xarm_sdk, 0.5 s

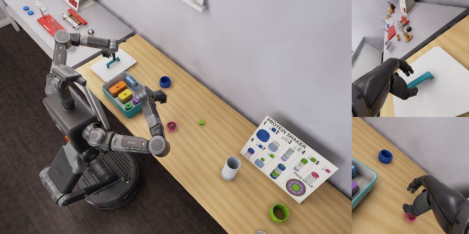R 459 -202 158, 0 0 -100, 100 0 0, 40, tips 15 19 125, 24 74 125, 6 74 125, -10 40 66, -22 39 59. L 505 386 80, 0 0 -100, 4 -100 0, 40, tips 14 -19 124, 24 -74 125, 7 -74 125, -10 -40 66, -21 -39 60. Base. Camera -88 -940 1435, 37 39 -84, 73 -68 0
right.set_servo_cartesian([459.2, -201.6, 158.4, 179.8, -0.1, 90.0])
right.set_gripper_position(352)
right.move_thumb(14.9, 19.3, 124.6)
right.move_index(23.7, 74.0, 125.3)
right.move_middle(6.0, 74.3, 125.2)
right.move_ring(-10.0, 40.4, 66.1)
right.move_little(-21.6, 39.4, 59.3)
left.set_servo_cartesian([505.0, 386.2, 80.2, 179.8, -0.2, 2.2])
left.set_gripper_position(358)
left.move_thumb(14.4, -18.9, 124.3)
left.move_index(24.0, -74.5, 125.3)
left.move_middle(6.5, -74.1, 125.3)
left.move_ring(-9.7, -40.5, 65.8)
left.move_little(-21.4, -39.3, 59.7)
base.move(0.0, 0.0, 0.0)

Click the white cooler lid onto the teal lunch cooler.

right.set_servo_cartesian([459.2, -201.7, 158.3, 179.8, -0.1, 90.0])
right.set_gripper_position(355)
right.move_thumb(14.9, 19.1, 124.6)
right.move_middle(5.9, 74.2, 125.2)
right.move_ring(-10.0, 40.4, 66.3)
right.move_little(-21.5, 39.2, 59.3)
left.set_servo_cartesian([506.8, 388.2, 55.5, 180.2, 0.2, 2.7])
left.set_gripper_position(199)
left.move_thumb(15.0, -27.7, 124.3)
left.move_index(24.0, -64.7, 125.3)
left.move_middle(6.5, -63.9, 125.3)
left.move_ring(-9.7, -40.2, 65.2)
left.move_little(-21.2, -39.3, 59.8)
base.move(0.1, -0.1, 0.0)
